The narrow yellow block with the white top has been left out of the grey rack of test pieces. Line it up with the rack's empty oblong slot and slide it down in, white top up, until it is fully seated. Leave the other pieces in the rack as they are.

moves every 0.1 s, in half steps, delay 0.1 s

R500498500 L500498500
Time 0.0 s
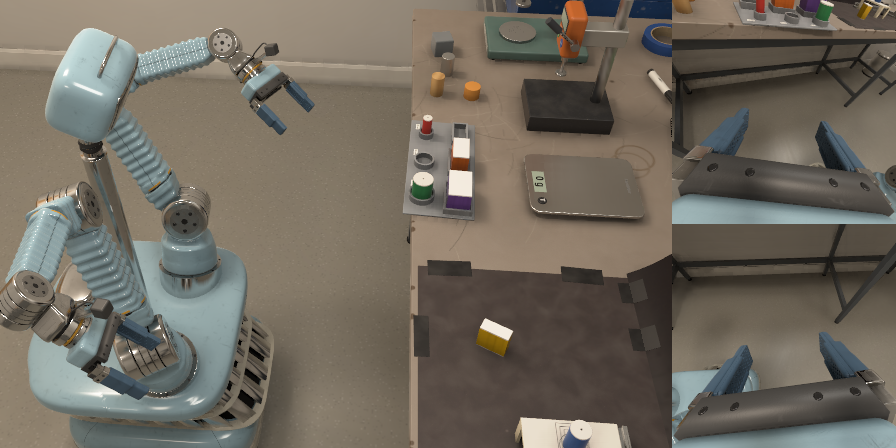C547 R421768421573568491500487401094e371756501 L477767584570550449443497418094e362763599

R500494500 L500494500
R500482500e500484500 L500482500e500484500
R500466500e500466500 L500464500e500466500
R500450500e500452500 L500448500e500452500
R498440499e501450496 L500440500e503450499
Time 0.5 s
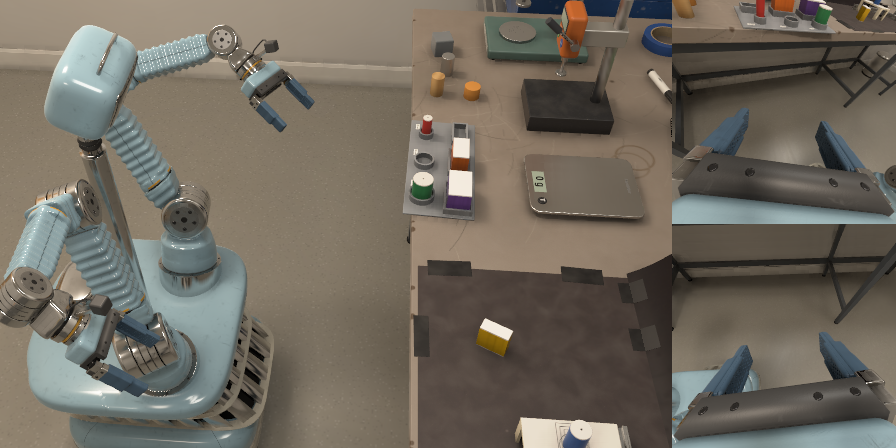C547 R421765421573568491500486401094e371753501 L477764584570550449443497418094e362760599

R501440498e501452496 L501440498e503450499
R501446498e501452498 L501446498e501452498
R500452500e500454500 L501452498e500454500
R500452500e500454500 L500452500e500454500
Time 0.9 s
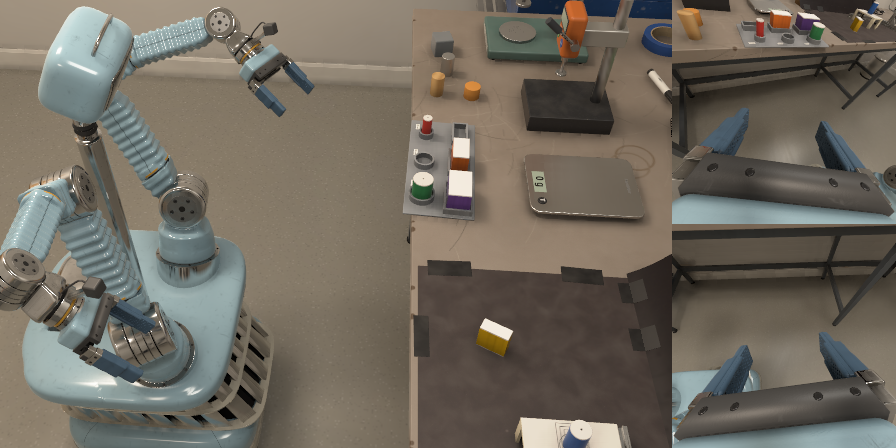C547 R421755421573568491500486401094e371744500 L477753584570550450443497418094e362751599

R500456500e499454502 L498454499e497456501
R501456498e500454500 L500454500e497454501
R500460500e499454502 L500460500e497456501
R500470500e498462503 L500472500e497464501
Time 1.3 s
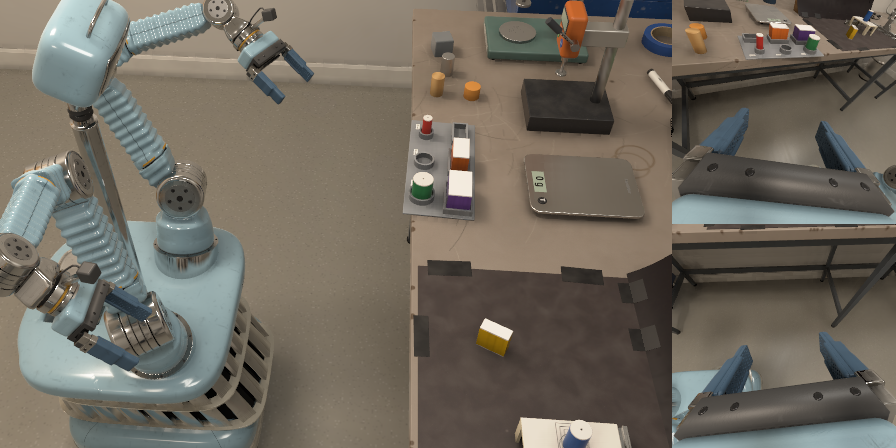C547 R421746421573568491500486401094e371735500 L477744584570550450443497418094e362742599

hold
hold
hold
hold
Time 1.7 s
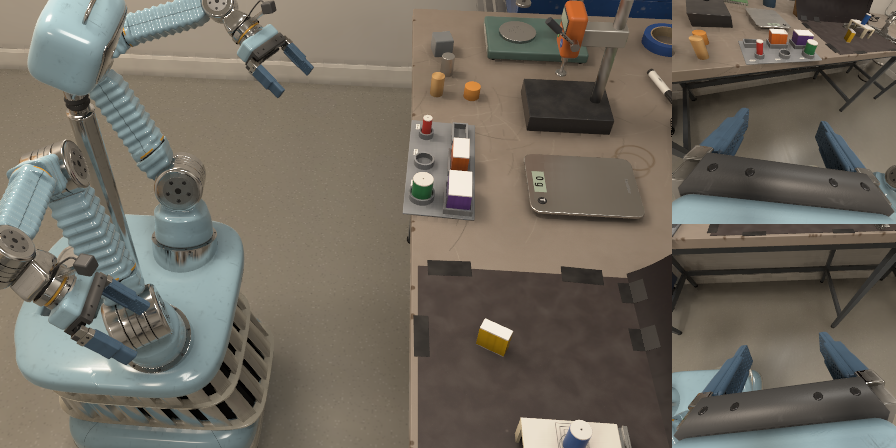C547 R421743421573568491500487401094e371730501 L477741584570550449443497418094e362737599

hold
hold
Re488504497
Re471508493
Re461512491
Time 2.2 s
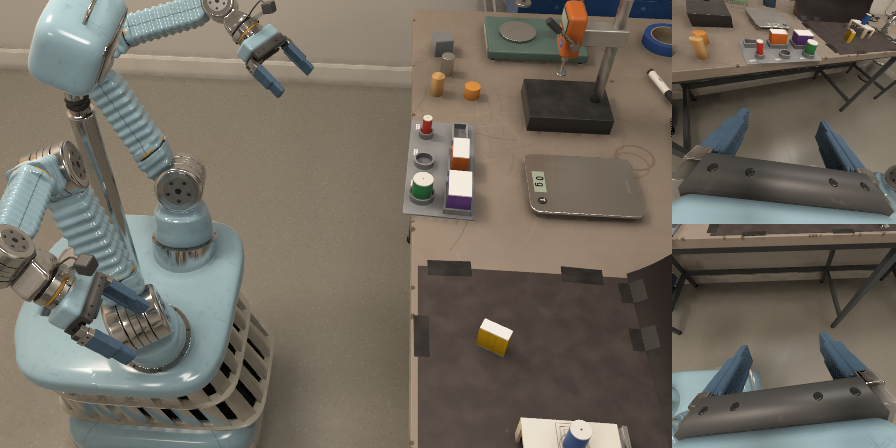C547 R421743421573568491500486401094e370731501 L477741584570550449443497418094e362737599

R516498498502498494500e462510485
R545496494502494482500
R578494491504488472500
R599490491507486464500
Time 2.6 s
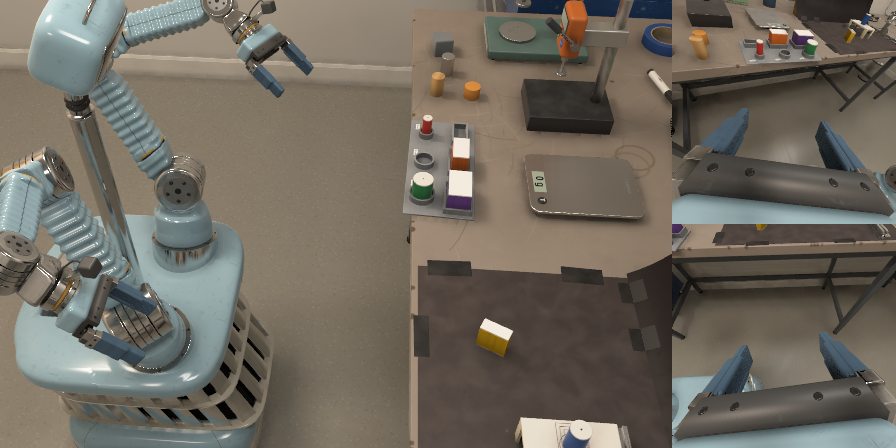C547 R426742421578562494502487401094e363732498 L477741584570550449443497418094e362737599

R614488494511486462500
R624486493514486461500
R628486496514488464500
R629486497514490464500
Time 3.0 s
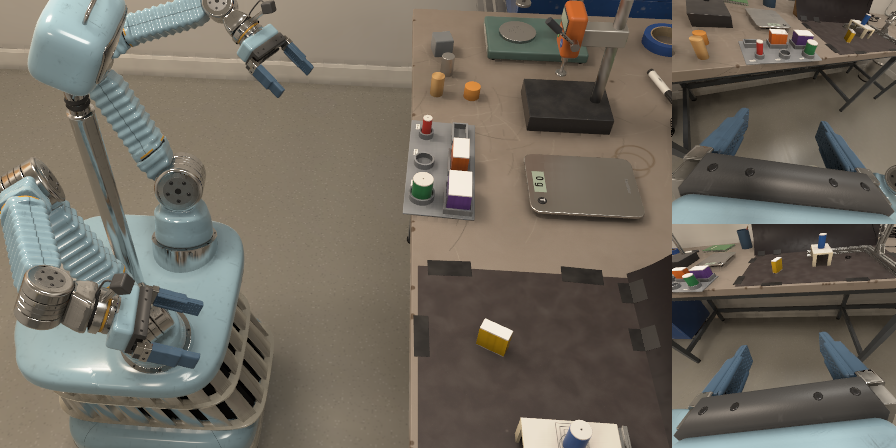C547 R448741419590542506509494401094e362731489 L477741584570550449443497418094e362737599

R628486498515494467500
R627486500515496469500
R627486500515500474500
R627486500514502476500
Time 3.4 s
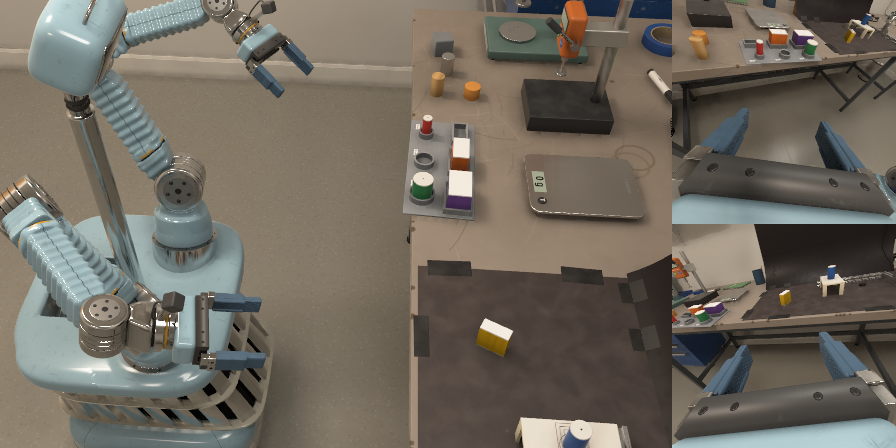C547 R473738419597522513513501401094e365729475 L477741584570550449443497418094e362737599

R626488502514506478500
R628490503515508481500
R628492503515512484500 L500498500
R628492503514516486500
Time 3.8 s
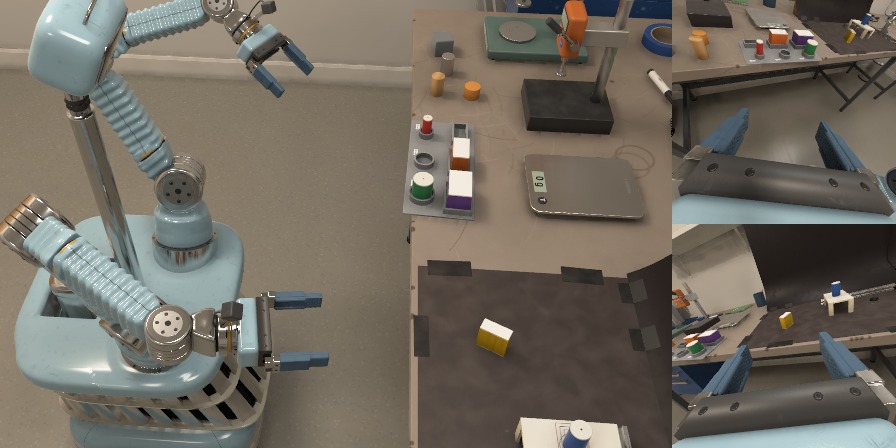C547 R497737420599508512511510401094e373727462 L477741584570550449443497418094e362737599

R626496502514518490500
R625496503512522496500
R624500505512524503500
R625502511513528509500
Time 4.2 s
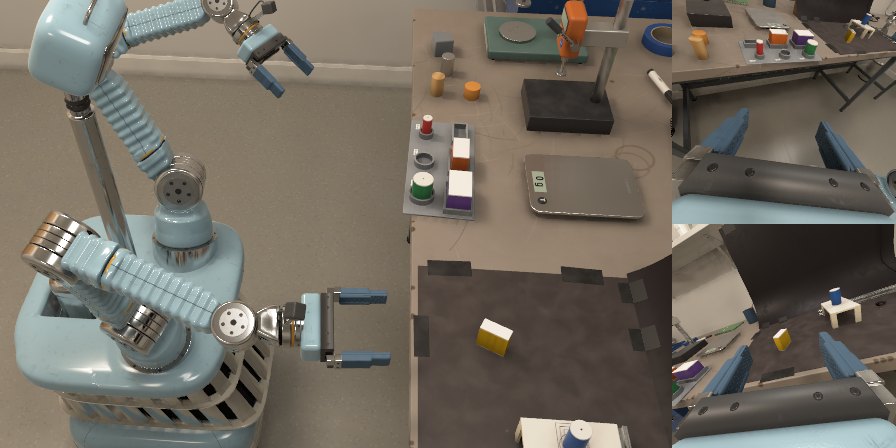C547 R522736420600503500499518402094e387726451 L477741584570550450443497418094e362737599

R601504507514524512500
R562502505509516511500
R528498502504510508500
R516498505502506508500
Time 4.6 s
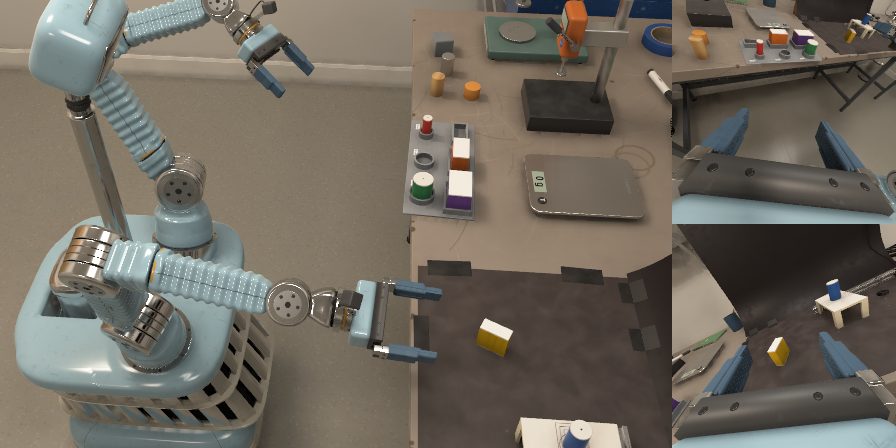C547 R539738422599511487485525404094e402728446 L477741584570550450443497418094e362737599

R516498505502504508500
R518498505503504507500
R517498504503502507500e521500502
R516498505504502508500e520500506
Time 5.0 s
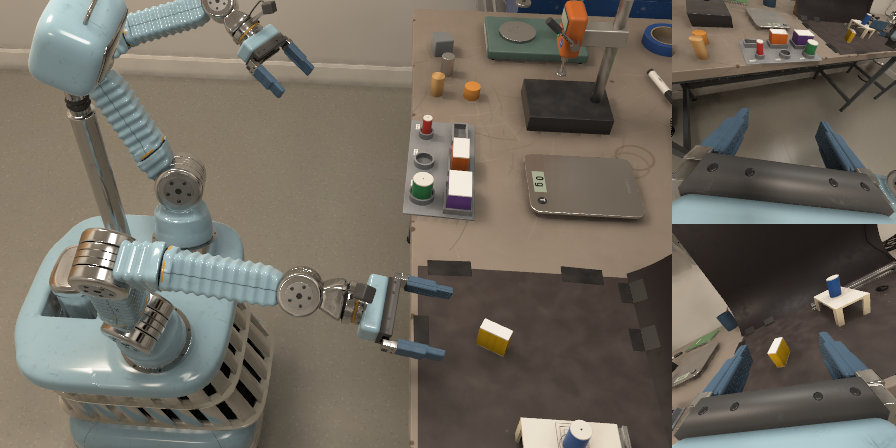C547 R542738423597516484481525405094e406728445 L477741584570550450443497418094e362737599

R516496508502502508500
R517496507503504509500
R524498507505506518500
R532500514507506529500
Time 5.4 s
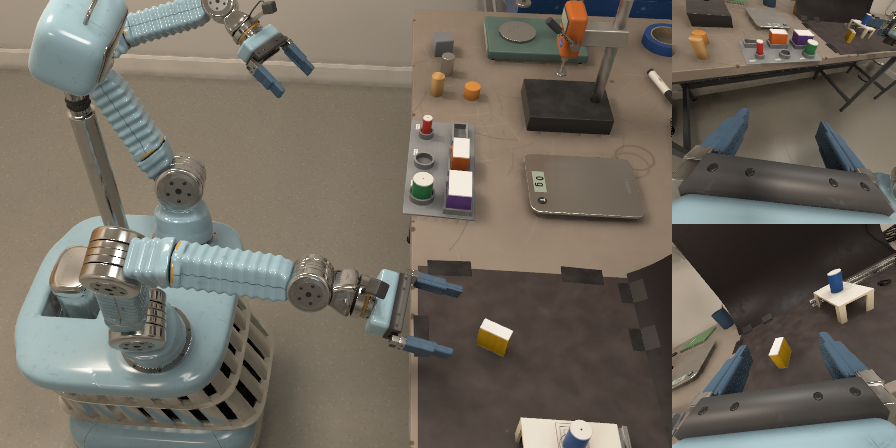C547 R546739424596522483477526406094e410728446 L477741584570550450443497418094e362737599

R531500518508502539500
R524498518506500542500
R516502513503500543500
R512508508500504540500e585530509
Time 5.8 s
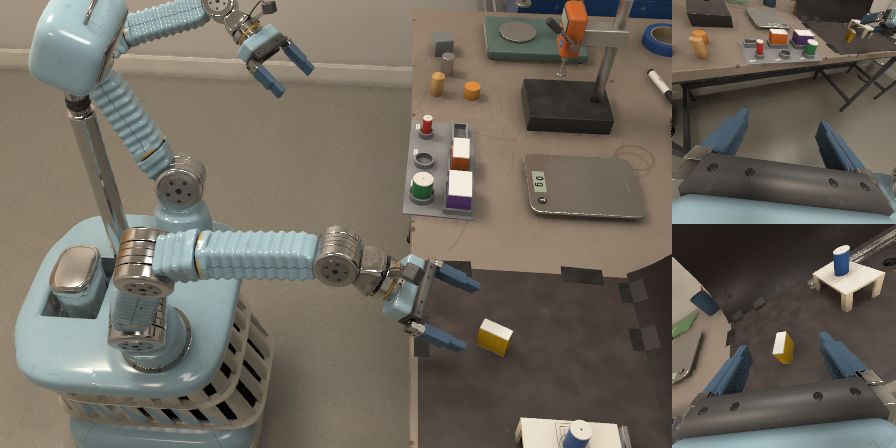C547 R551739427587546483470523408094e421730447 L477741584570550450443497418094e362737599

R516516505496510538500e592536513
R521522504490518534500
R526520515483524525500
R525514524479526517500
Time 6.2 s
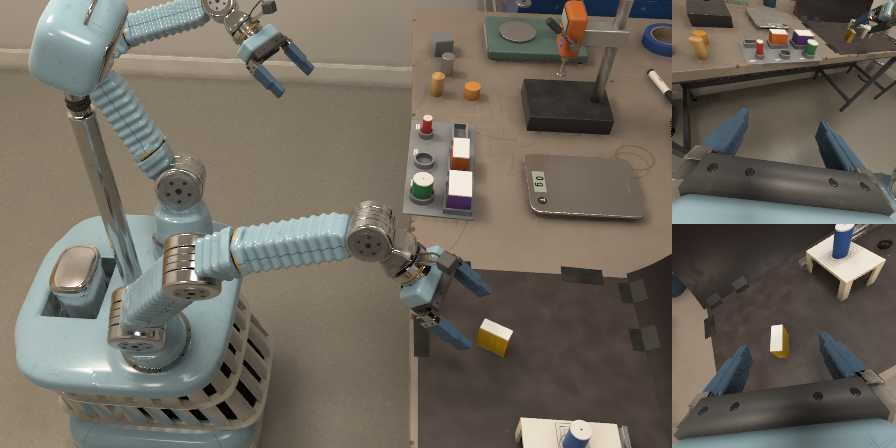C547 R555743428572565475459511410094e438737450 L477741584570550450443497418094e362737599

R519504522483518508500
R510500514
hold
hold
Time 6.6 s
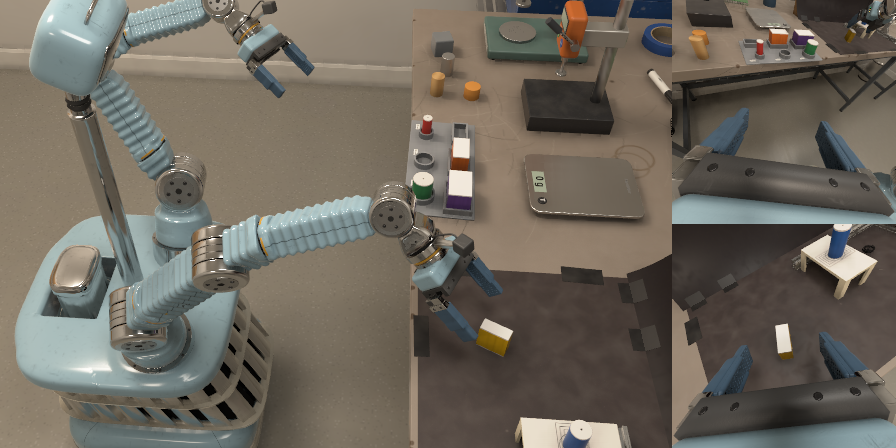C547 R558744431565566462449500414094e448741458 L477741584570550450443497418094e362737599

R500496500500502500500
hold
hold
hold
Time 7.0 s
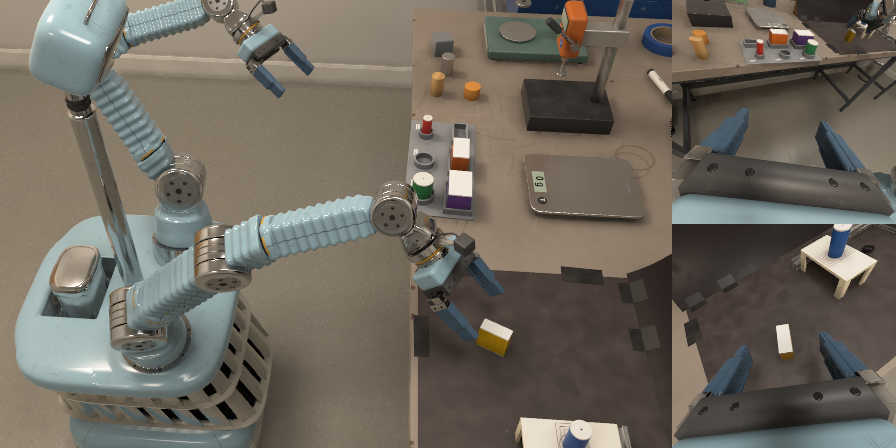C547 R559745431564566461449500414094e449741459 L477741584570550450443497418094e362737599

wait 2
R496496499
R496494499
R496494499
hold
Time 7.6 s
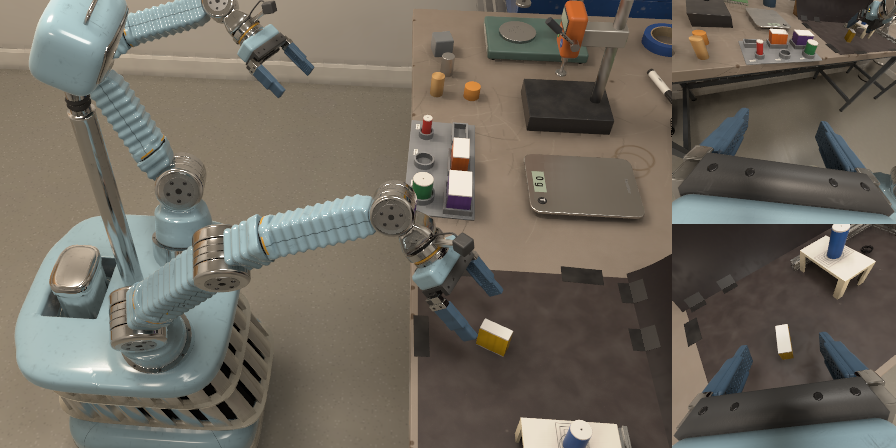C547 R558744431564566461449500414094e449741459 L477741584570550449443497418094e362737599

hold
R509520494
R519540489498498499500
R527550484
R525538483
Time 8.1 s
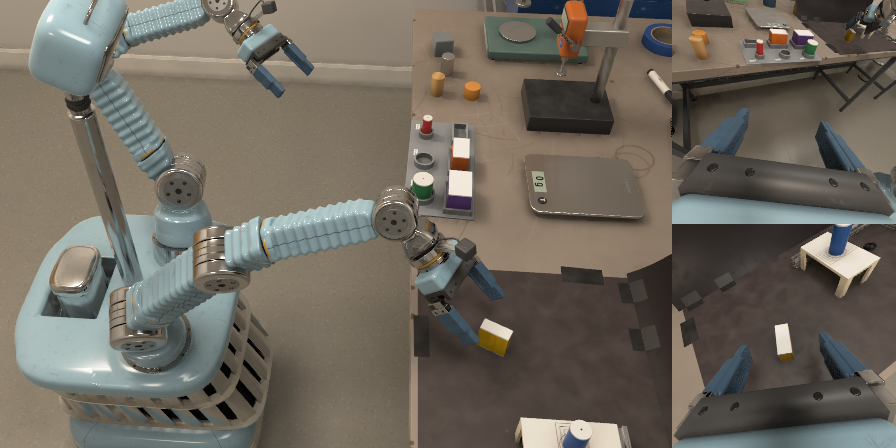C547 R560748430565566461449500414094e449741458 L477741584570550449443497418094e362737599

R517522489
R509508494
hold
hold
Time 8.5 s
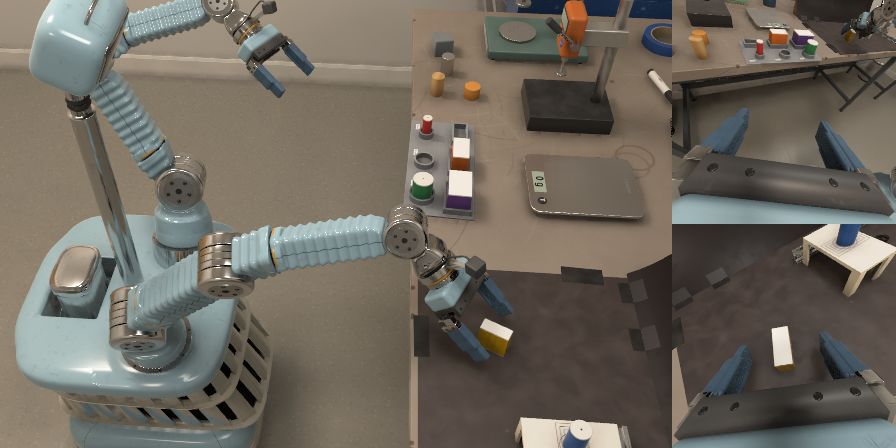C547 R564754428565565461449500414094e451743457 L477741584570550449443497418094e362737599

hold
R497496501501500498460
R497496501500500500460
R498496499500500500460
R498498499500500500460
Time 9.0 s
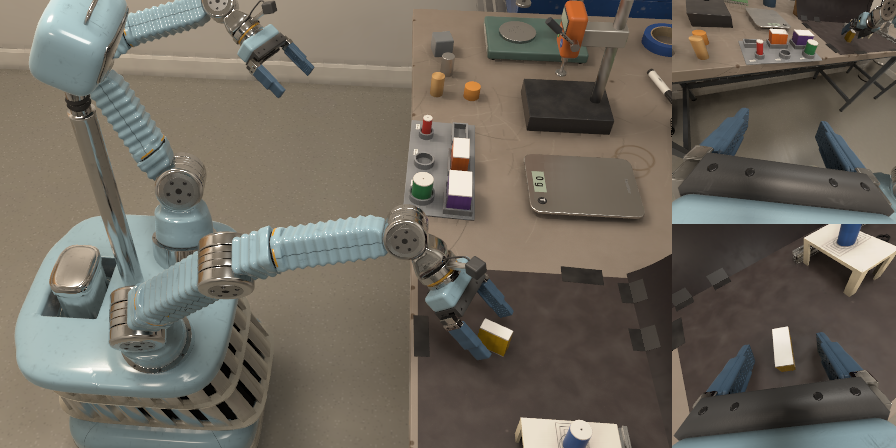C547 R564754428565565462449500414080e451743457 L477741584570550449443497418094e362737599

R498498499500500500460
R497496501500500500460
R499496502500500500463
hold
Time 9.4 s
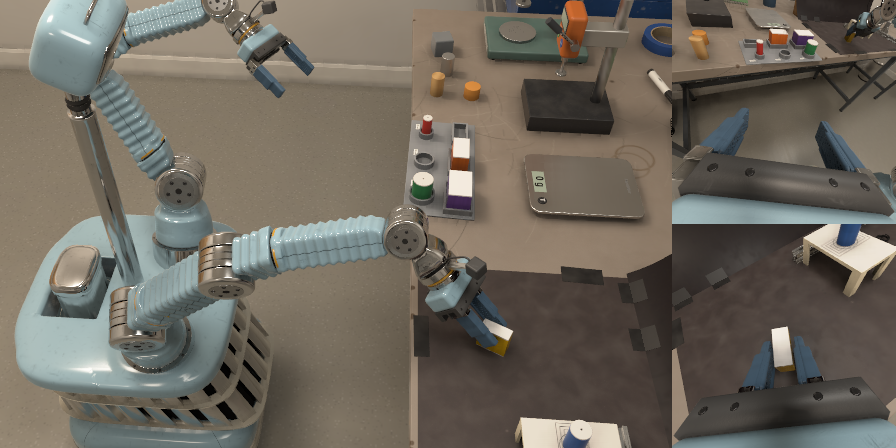C547 R564754428565566462449500414023e451743457 L477741584570550449443497418094e362737599

R497494501 L499496497
R491480506500496500500 L512494479502502501500
R487462516500490500500 L525490459502504501500
R486454529500476500500 L540488440503506502500
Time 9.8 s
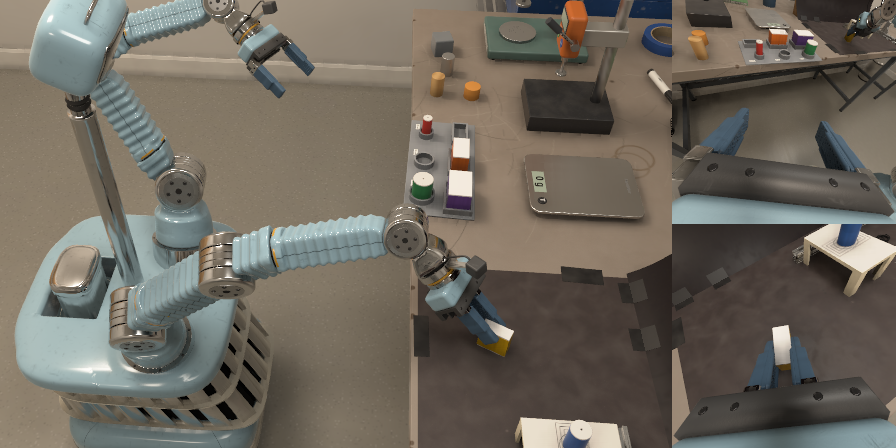C547 R564753429565566462450500413021e451743457 L478741583570551449443497418094e362737599

R484460542500466500500 L545486432503506502500
R481470557501458498500 L549488427503508502500
R479478568501456498500 L550488425502508501500
R479486575500458500500 L550490425502506501500
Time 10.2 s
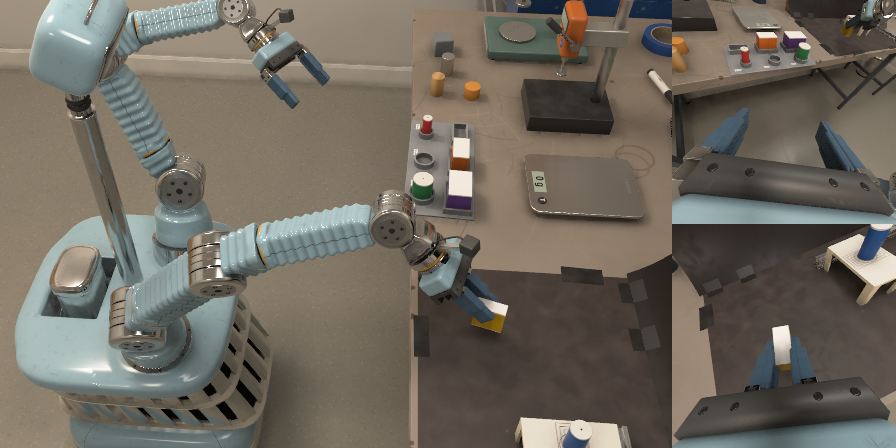C547 R561746436572565476468500405021e446740455 L487739570567553448439498421094e371732599

R478492577500458500500 L549490427502506501500
R477494578500458500500 L547490426502506501500
R477496578500456500500e478496476 L548490424502506501500
R476498580500456500500e485502471 L550490425503506502500
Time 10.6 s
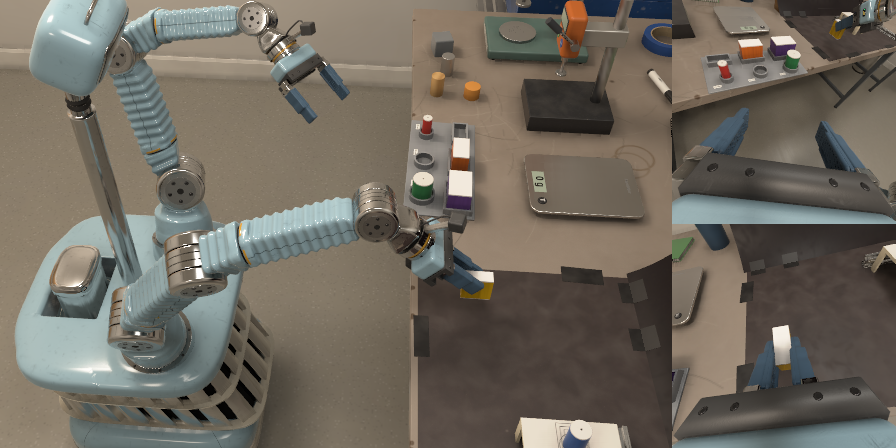C547 R557744451576565496495500400021e439736452 L496738556563555446436498423094e383728599

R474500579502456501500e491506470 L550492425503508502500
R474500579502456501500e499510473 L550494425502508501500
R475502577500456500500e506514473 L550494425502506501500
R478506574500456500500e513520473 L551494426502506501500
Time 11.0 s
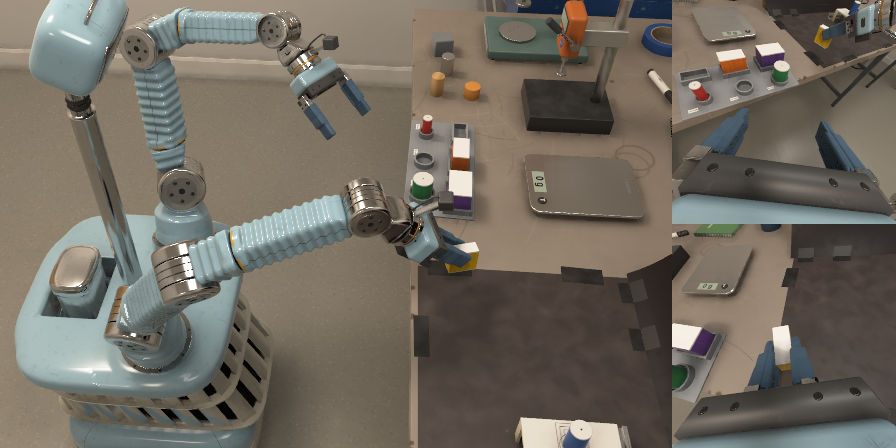C547 R553744466574565518524500403021e436737446 L506737542560558444432499426094e399725599

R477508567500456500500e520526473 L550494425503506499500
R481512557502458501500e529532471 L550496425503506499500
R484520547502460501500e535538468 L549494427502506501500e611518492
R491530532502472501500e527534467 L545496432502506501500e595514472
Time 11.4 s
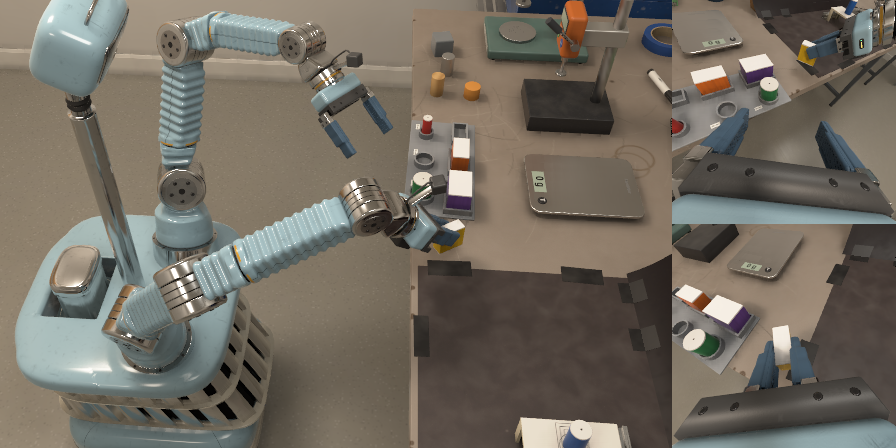C547 R549746479566565538550499414021e439741441 L516737527557560443429500429094e419727602

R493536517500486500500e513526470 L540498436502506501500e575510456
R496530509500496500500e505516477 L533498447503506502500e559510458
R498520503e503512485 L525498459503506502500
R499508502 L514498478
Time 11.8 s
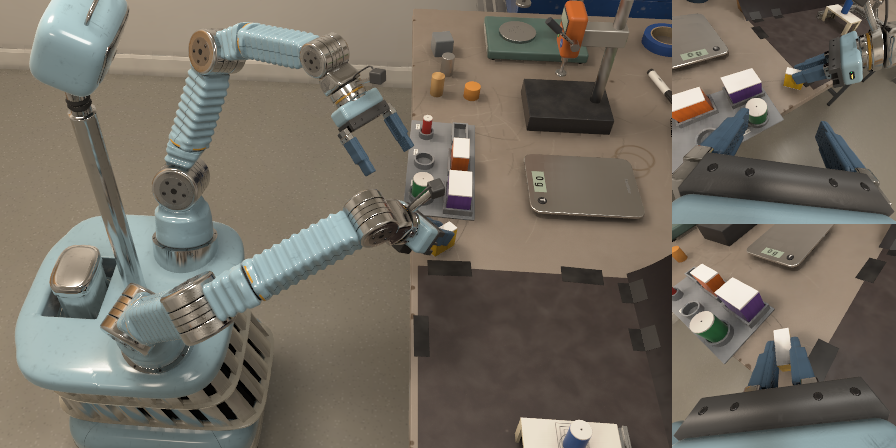C547 R548753483560565546561499421020e441746436 L525737515553562442426499432094e435729595

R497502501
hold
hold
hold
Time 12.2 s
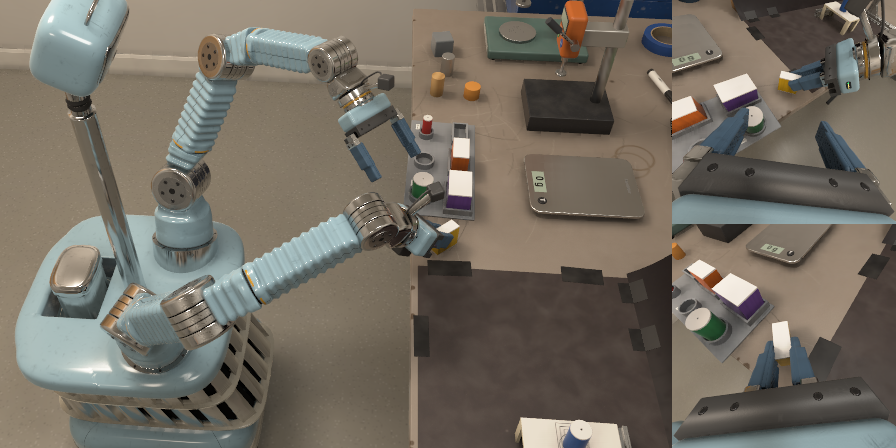C547 R547754484560565546561499421020e441746435 L527737512552563442425500433094e439730592

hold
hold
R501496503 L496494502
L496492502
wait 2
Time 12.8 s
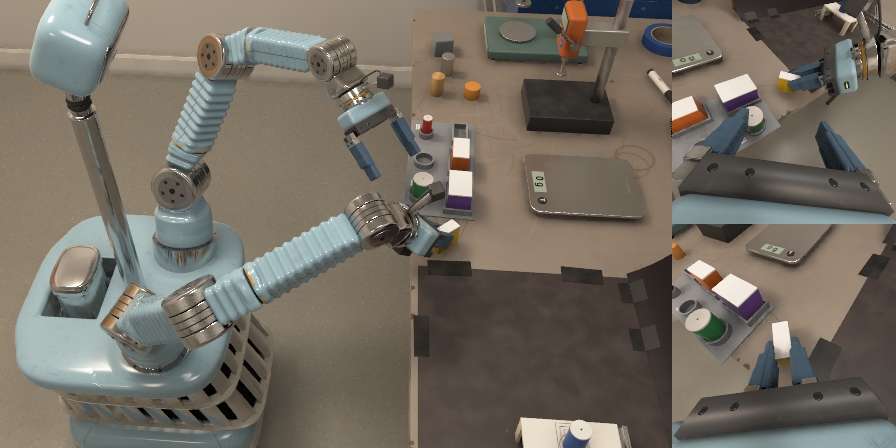C547 R548754484560565546561500421020e442746435 L527736512552563442425500433094e439730593

hold
R497498501500500500532 L499498502500502500490
hold
hold
hold
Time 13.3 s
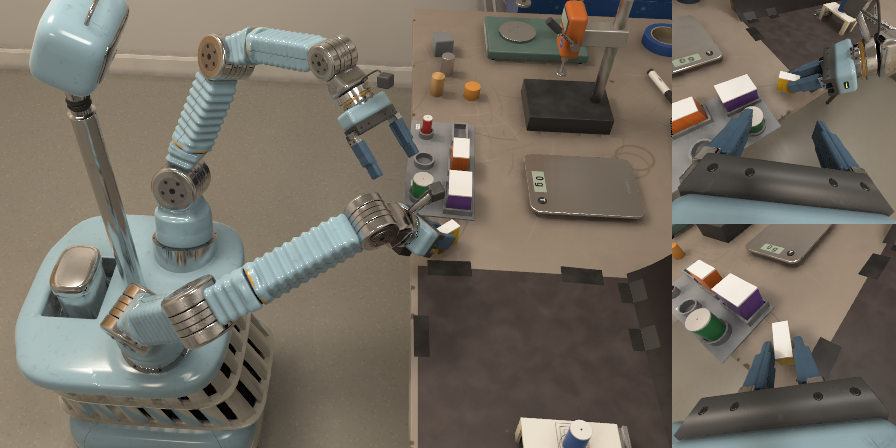C547 R548754484560565546561500421029e442746435 L527736512551563441425500434084e439730593

hold
hold
R492488494 L499496497
R474472481e491502484 L507498490
R456458461500502500500e471496476 L515500477500502500500
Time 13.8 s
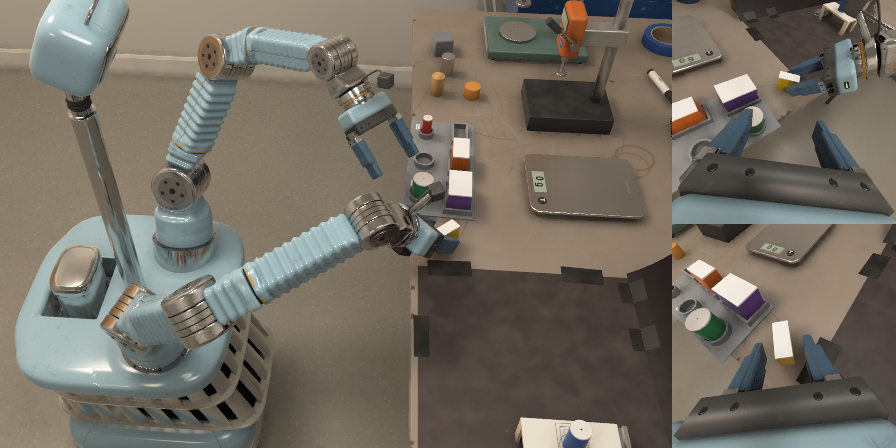C547 R547754483560565546561500421052e441746435 L527736512551563441425500434084e439730592

R440454441500508500500e450492467 L526502464502502501500
R430456428500514500500e435488464 L535504454503504499500
R426462420499518502500e426490463 L544506445503504502500
R425468417499520502500e426494463 L550510439503506502500
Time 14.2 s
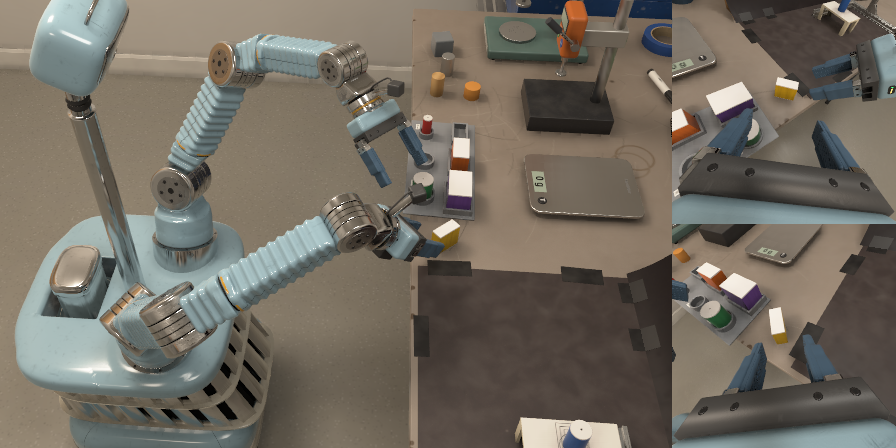C547 R538746473562565543557500418052e432745429 L532737506550564441424500435084e446733587

R425476417499522502500e423494468 L553516434503506502500
R427480418499522502500e428502467 L547520440
R429482422501522503500e432502472 L538520451502504501500
R437484429501522503500 L527514467
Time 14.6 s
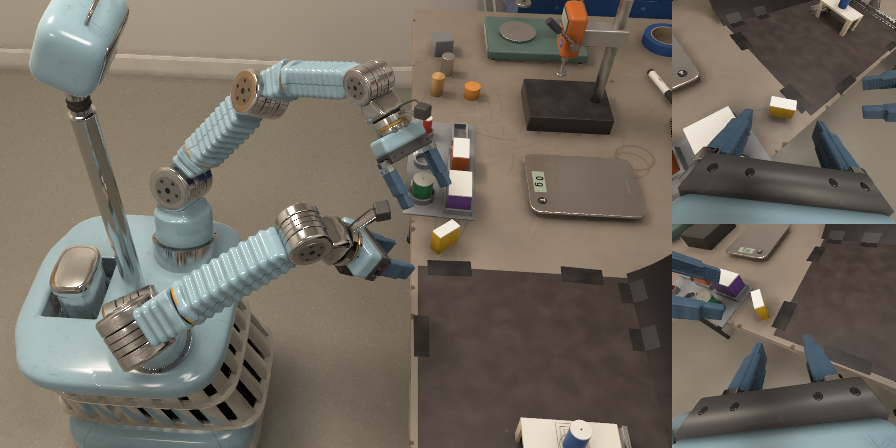C547 R524741457568566534545500411052e417744422 L542740494546566441421500438084e459741571

R448488441499522502500 L515510481
R462492460498518503500 L507502493501500498500
R480494480
L500498500
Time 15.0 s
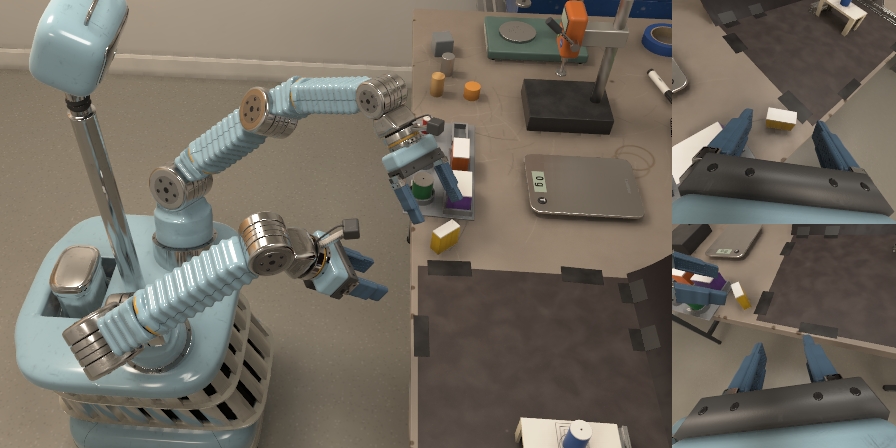C547 R514739445571566524532500405052e406744419 L545743489546567441421500439084e463745563

hold
hold
R496496502 L502512497
L509528489499500502500
